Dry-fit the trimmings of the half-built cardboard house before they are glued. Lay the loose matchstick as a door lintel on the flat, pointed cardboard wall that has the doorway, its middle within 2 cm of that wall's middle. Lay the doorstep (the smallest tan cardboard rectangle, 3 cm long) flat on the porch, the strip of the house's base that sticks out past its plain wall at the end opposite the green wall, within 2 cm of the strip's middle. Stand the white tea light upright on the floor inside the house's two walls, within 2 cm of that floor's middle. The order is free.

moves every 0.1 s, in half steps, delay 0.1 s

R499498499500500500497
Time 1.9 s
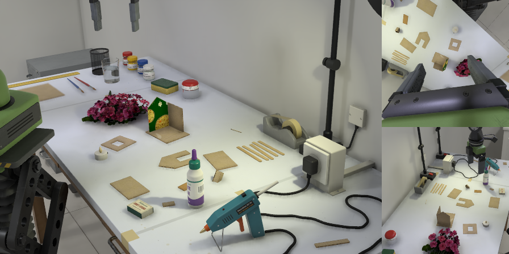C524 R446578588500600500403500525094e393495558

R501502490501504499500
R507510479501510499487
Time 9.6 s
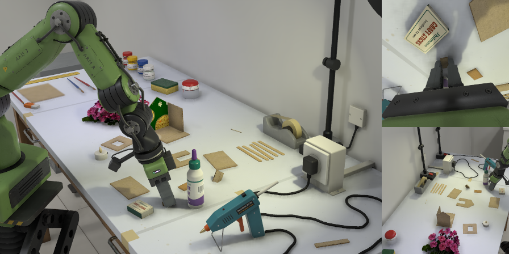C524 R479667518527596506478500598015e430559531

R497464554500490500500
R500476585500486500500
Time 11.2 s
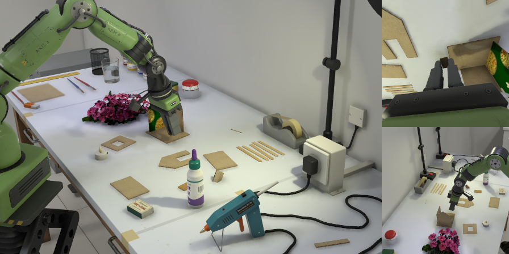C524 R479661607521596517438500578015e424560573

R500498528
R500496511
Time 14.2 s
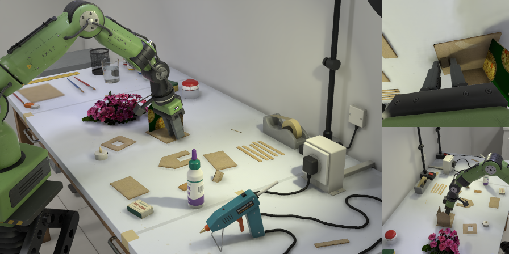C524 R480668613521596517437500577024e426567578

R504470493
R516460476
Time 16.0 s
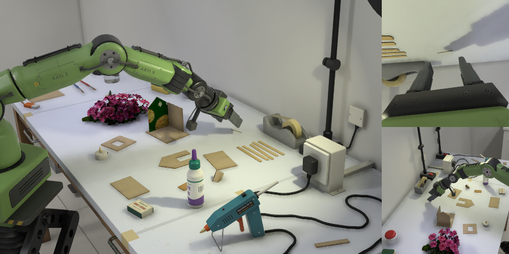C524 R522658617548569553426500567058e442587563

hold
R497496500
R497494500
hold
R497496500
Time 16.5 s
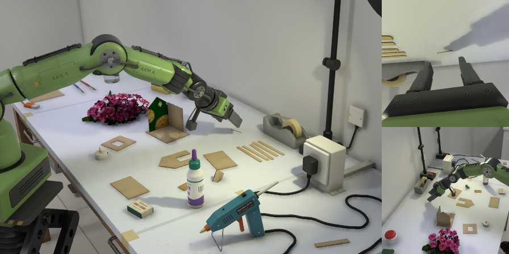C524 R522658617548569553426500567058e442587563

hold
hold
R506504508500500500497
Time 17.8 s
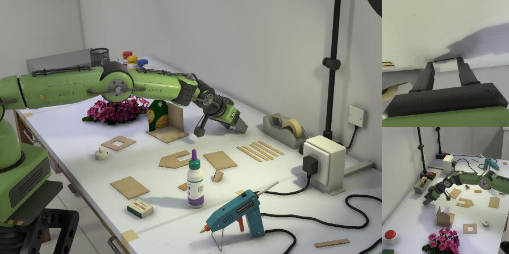C524 R528667623548570553426500567051e444606566

R497500500500500500497
hold
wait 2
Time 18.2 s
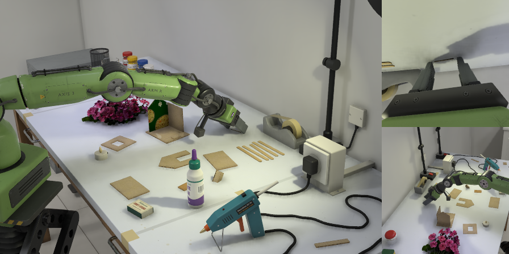C524 R528667623548570553426500567051e444606566

R497500500500500500497
hold
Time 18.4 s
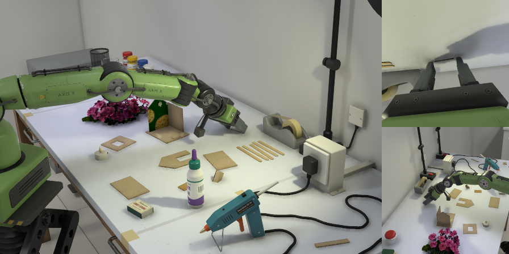C524 R528667623548570553426500567046e444606566

R497500500500500500497
hold
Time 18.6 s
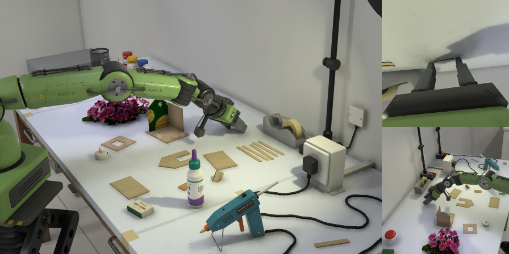C524 R528667623548570553426500567043e444606566

R499500499500500500497
hold
hold
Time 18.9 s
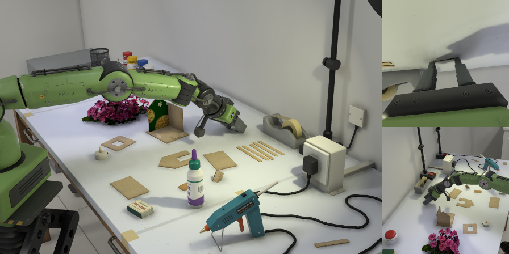C524 R528667623548569553426500567041e444606566

hold
R494482497
R490466493
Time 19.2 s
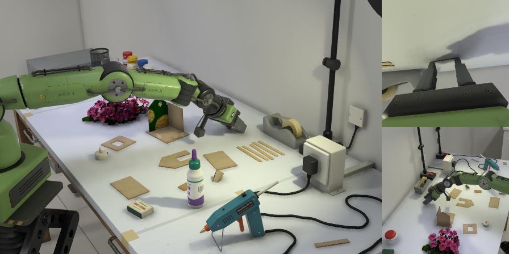C524 R528667623548569553426500567041e444606566

R475456477500504500497
R456464456500508500500
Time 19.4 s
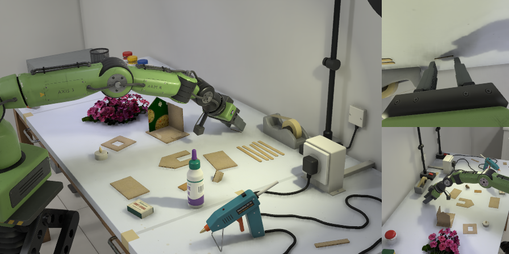C524 R527664623548569553426500567039e444601566

R451476450500508500500
R469490469
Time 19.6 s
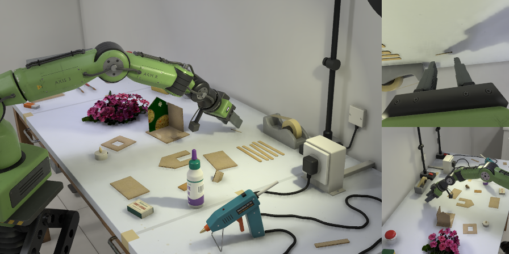C524 R523660619550569552428500569039e442589565

R490498490500502500497
R497500500500500500500
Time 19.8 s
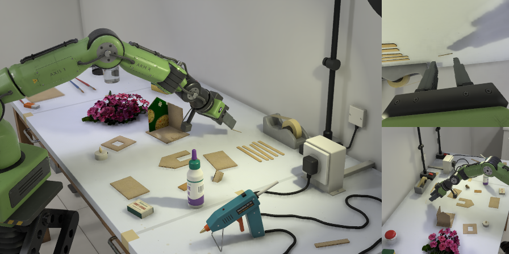C524 R520659615551569551429500571036e440583564

R497500500500500500497
hold
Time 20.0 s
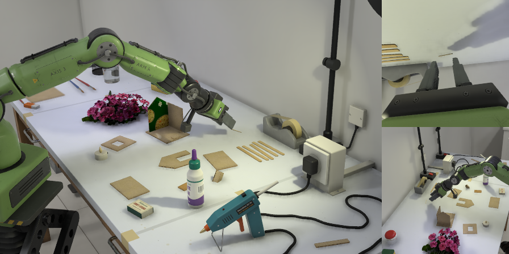C524 R520659615551569551430500571033e440583564

R499496499500500500497
hold
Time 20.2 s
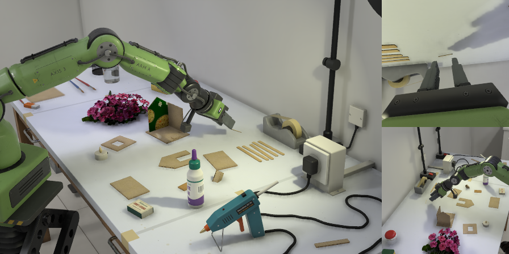C524 R519660615551569551430500571030e440583564

R499496499500500500497
hold
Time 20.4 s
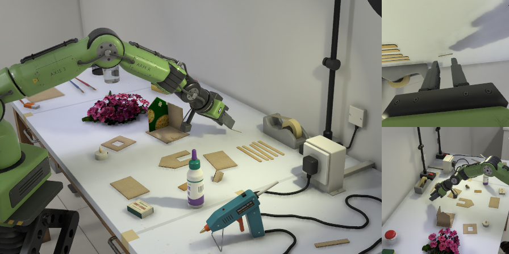C524 R520660615551569551430500571027e440583564

R497496500500500500497
hold
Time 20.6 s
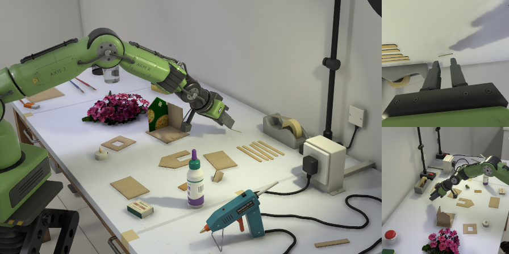C524 R520660615551569551430500571024e440583564

R497496500500500500497
R497498497
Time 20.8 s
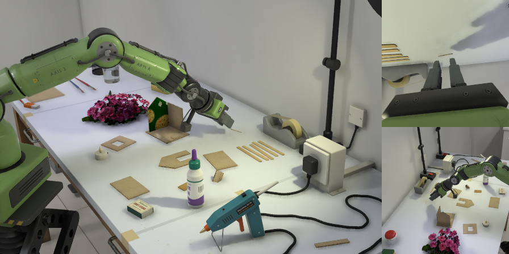C524 R519659615551569551430500571021e440583564

R497498497501500499497
R499496499
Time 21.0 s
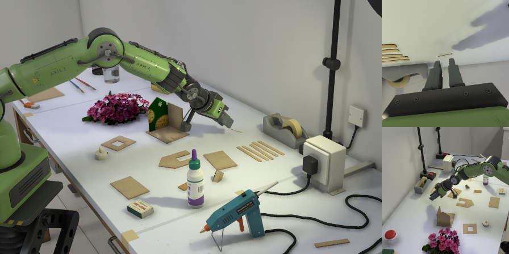C524 R519660615551570551430500571018e440583564

R499496499500500500497
hold
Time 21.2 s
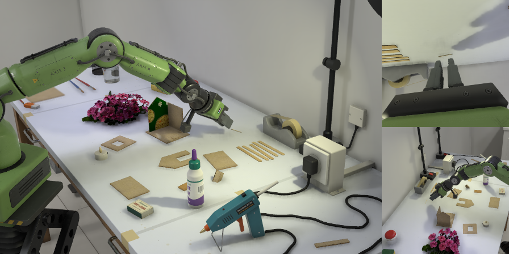C524 R519660615551569551430500571015e440583564

R499498499500500500497
hold
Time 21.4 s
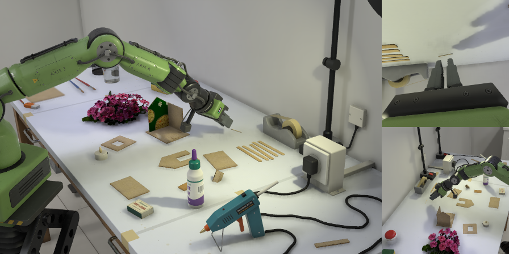C524 R519660615551569551430500571012e440583564

R497496500500500500497
hold
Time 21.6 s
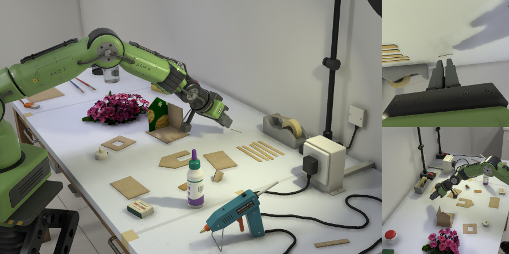C524 R519660615551569551430500571009e440583564

R499496499500500500540
R504500504500498500540
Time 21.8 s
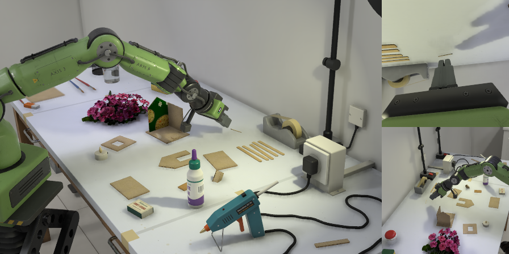C524 R519660615551569551430500571002e440583564

R513504513500498500540
R520510523500496500540
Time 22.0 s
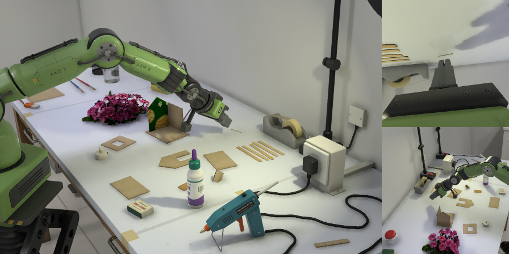C524 R520660615551569551429500571002e440584564

R525512528500496500540
R528512528500496500540
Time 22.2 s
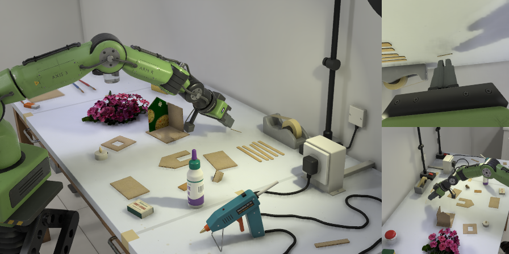C524 R522661618550570551428500570011e441588565

R527512527501496499500
R518512518
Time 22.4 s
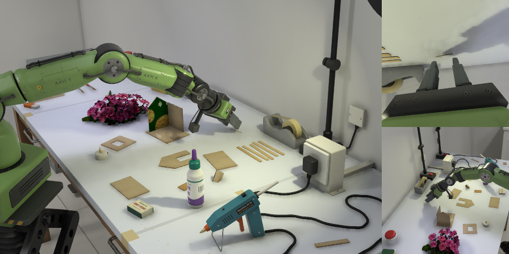C524 R525663621549570552427500569040e443595566

R510512510
R503510506
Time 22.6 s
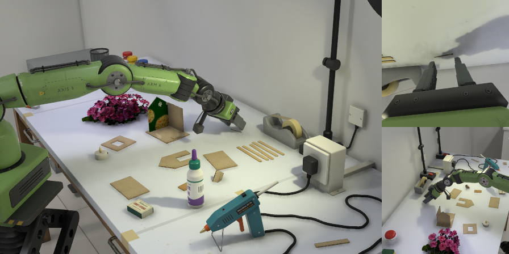C524 R527664623549570553427500568042e444603566

R499510501
R499506499
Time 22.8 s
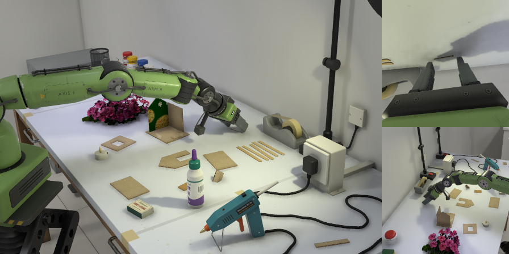C524 R528666624549569553427500568051e444606567

hold
hold
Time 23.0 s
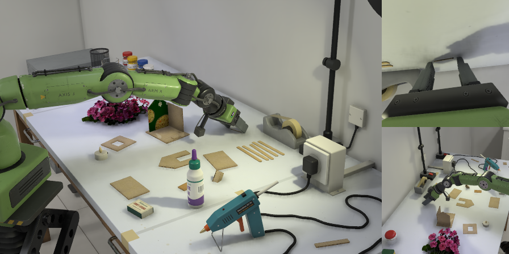C524 R528667624549569553427500568051e444607567

R499498499500498500497
hold
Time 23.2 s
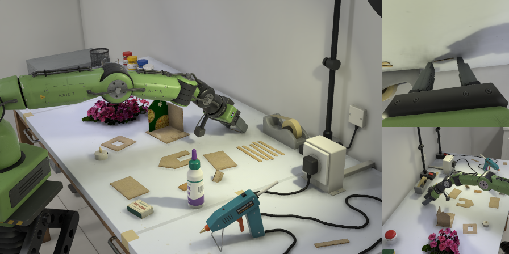C524 R528667624549569553427500568051e444607567

R499498499500500500500
R499498499500500500497
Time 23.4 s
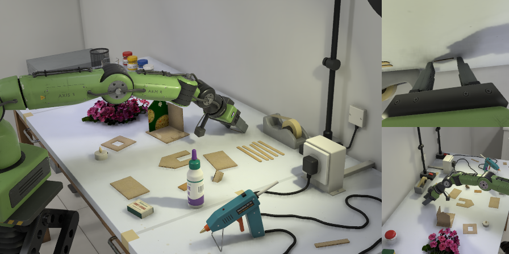C524 R528667624548569553426500567051e444607567

hold
R499498499500500500497
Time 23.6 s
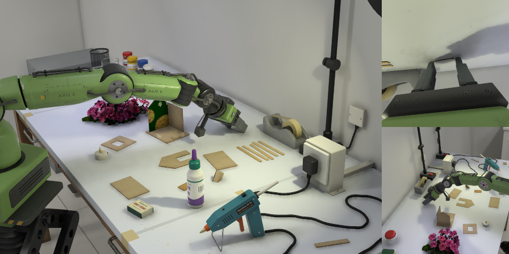C524 R528667624549569553426500567045e444607567

hold
R497498500500500500497
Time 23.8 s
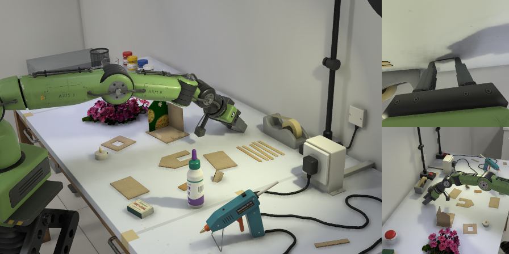C524 R528667624549569553426500567042e444608567

hold
hold
R497498500500500500496
R497498500500500500508
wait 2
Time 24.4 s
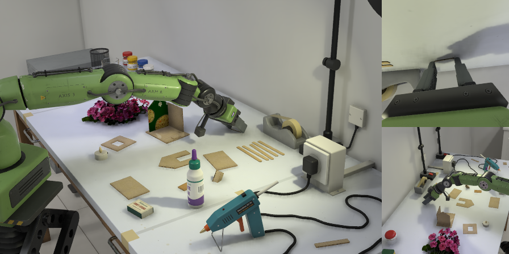C524 R528667624549569553426500568041e444608567

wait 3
R497486497
R494470494
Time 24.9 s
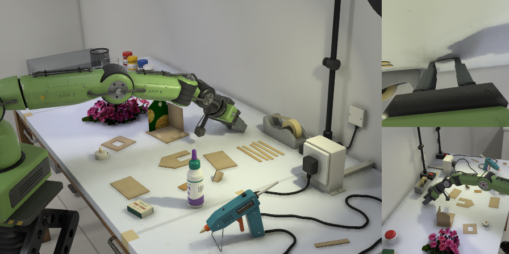C524 R528667624548570553426500567041e444608567

R483458483500504500500
R467460467500506500500
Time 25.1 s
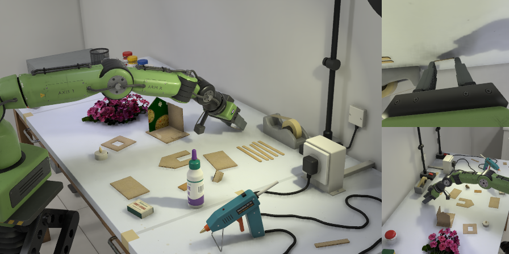C524 R528664624549569553426500568041e444604567

R448472450500508500500
R435486435500510500500
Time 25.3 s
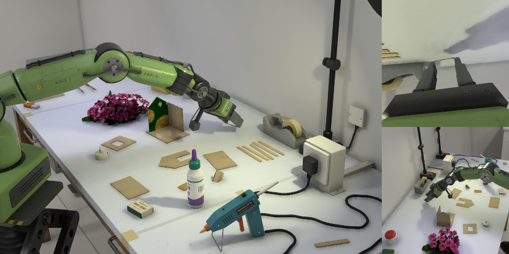C524 R524660620550569552428500570041e442593566

R422496425500512500500
R415498418499514501500
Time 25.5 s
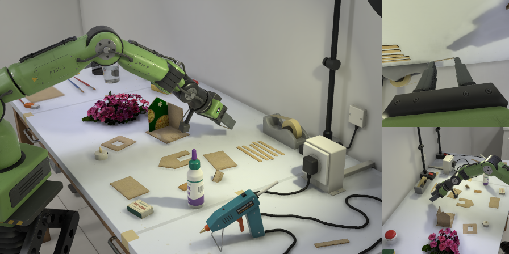C524 R517659612553569550431500573041e440581565

R412498415499514501500
R414498414500516503500
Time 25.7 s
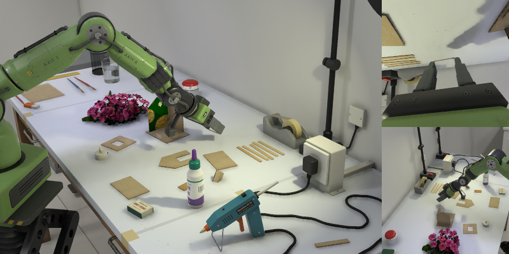C524 R508659604555569547435500576041e436572563

R414498414500516503500
R414498414499514501500
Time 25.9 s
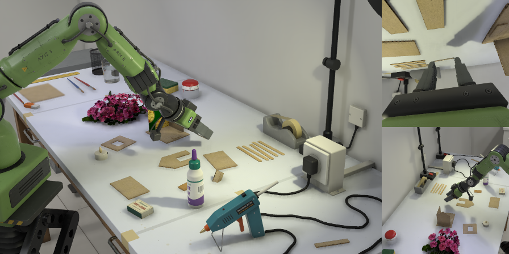C524 R499659595558569544440500580041e433565560

R418498418500512500500
R422500425501510501500
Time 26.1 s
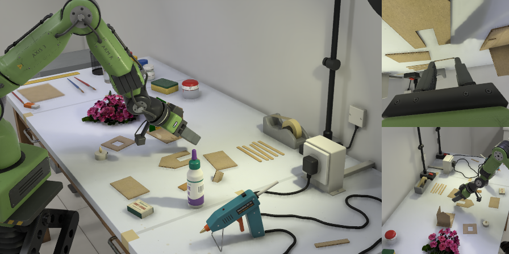C524 R490658586560569540444501583041e430560557

R434500436501508501500
R446500446
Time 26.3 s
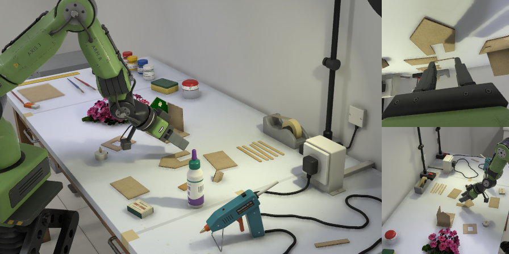C524 R483658578561569538447500585041e429557552

R462500462
R476500476
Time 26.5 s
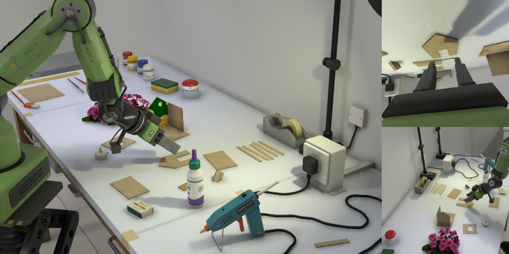C524 R478658573562569538448500585041e428556548

R489500489
R496500496
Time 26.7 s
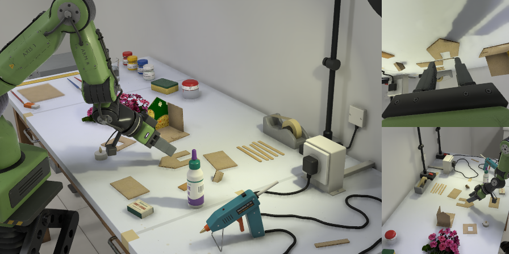C524 R476658571561569538448500585041e428556545

hold
hold
hold
